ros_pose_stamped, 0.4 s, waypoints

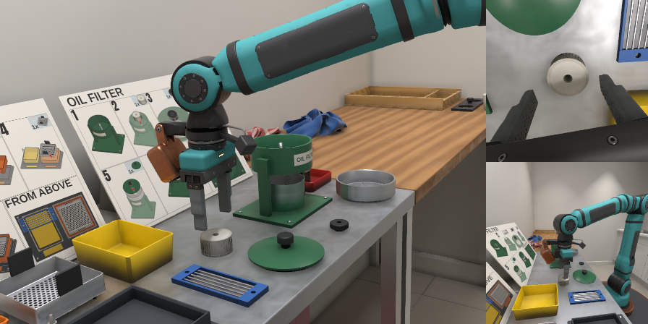R 542 177 68, 0 0 -100, -16 99 0, 76. Camera -23 837 401, 58 -77 -27, -81 -58 -6
pose: {position: {x: 0.5420, y: 0.1775, z: 0.0676}, orientation: {x: -0.082, y: 0.997, z: -0.001, w: 0.002}}
gripper: {position: 0.0755}

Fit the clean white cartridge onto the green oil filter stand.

pose: {position: {x: 0.5408, y: 0.1781, z: 0.0231}, orientation: {x: -0.082, y: 0.997, z: -0.001, w: 0.001}}
